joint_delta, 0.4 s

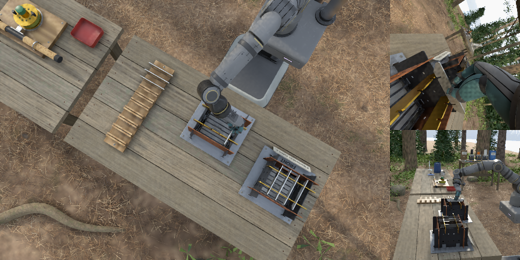R joints 3 45 -11 66 59 77 -131, 595 50 965, 30 18 -94, -12 98 15, 0, tips 13 35 103, 17 43 105, 4 43 105. Torso joints 526. Base. Camera 791 -4 1919, -12 -7 -99, -51 86 0

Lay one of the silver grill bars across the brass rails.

R502509503500498502486500t501529483i499479488m501485490 B500500500
